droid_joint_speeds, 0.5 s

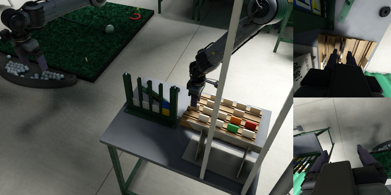R joints 16 5 18 83 -1 -100 -19, 502 -404 357, 0 0 -100, 0 -100 0, 94. L joints 38 35 -118 82 -24 -32 34, 211 228 100, 1 0 -100, -100 5 -1, 32. Torso joints 787. Base. Camera 1054 428 1022, -61 -34 -72, -43 90 -6

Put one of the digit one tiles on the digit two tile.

[0.00, 0.00, 0.00, 0.00, 0.00, 0.00, 0.00, 0.00, -0.06, -0.07, 0.00, -0.16, 0.05, 0.07, -0.04, 0.98, 0.000, 0.000, 0.000, 0.000]
